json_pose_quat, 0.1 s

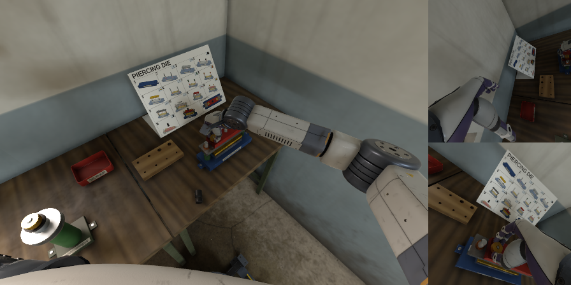R 583 86 988, 2 2 -100, 75 66 3, 19, tips 15 29 125, 24 63 126, 6 65 125, -10 40 60, -21 39 54. L 358 515 1379, 0 0 -100, -100 0 0, 96, tips 15 12 123, 21 -106 124, 4 -106 125, -13 -107 122, -28 -104 102. Base. Head 9 51. Camera 126 12 1518, 63 10 -77, 16 -99 0
{"right": {"position": [0.583, 0.086, 0.988], "rotation": [0.003, 0.411, 0.911, 0.014], "gripper": 0.019, "thumb": [0.015, 0.029, 0.125], "index": [0.024, 0.063, 0.126], "middle": [0.006, 0.065, 0.125], "ring": [-0.010, 0.040, 0.060], "little": [-0.021, 0.039, 0.054]}, "left": {"position": [0.358, 0.515, 1.379], "rotation": [0.000, 0.707, -0.707, 0.000], "gripper": 0.096, "thumb": [0.015, 0.012, 0.123], "index": [0.021, -0.106, 0.124], "middle": [0.004, -0.106, 0.125], "ring": [-0.013, -0.107, 0.122], "little": [-0.028, -0.104, 0.102]}, "base": [0.000, 0.000, 0.000], "head": [0.156, 0.883]}

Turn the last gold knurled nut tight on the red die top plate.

{"right": {"position": [0.584, 0.086, 0.988], "rotation": [0.000, 0.609, 0.793, 0.013], "gripper": 0.005, "thumb": [0.017, 0.044, 0.120], "index": [0.022, 0.054, 0.123], "middle": [0.006, 0.057, 0.123], "ring": [-0.010, 0.041, 0.057], "little": [-0.021, 0.040, 0.053]}, "left": {"position": [0.358, 0.515, 1.380]}}
